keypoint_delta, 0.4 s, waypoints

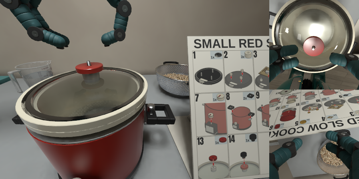R 350 -30 263, 0 100 0, -100 0 4, 40, tips 0 -29 146, 12 28 147, -12 28 146. L -76 20 176, 0 100 0, 96 0 28, 48, tips 0 33 130, 12 -32 131, -12 -32 131. Base. Head -4 29. Camera 273, 0 48 88, 100 0 0

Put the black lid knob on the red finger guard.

R500500500504501500495501500t500500499i500500500m500500500 L501493500502501502494499498t500502502i500499502m500498502 B500500499 E503500
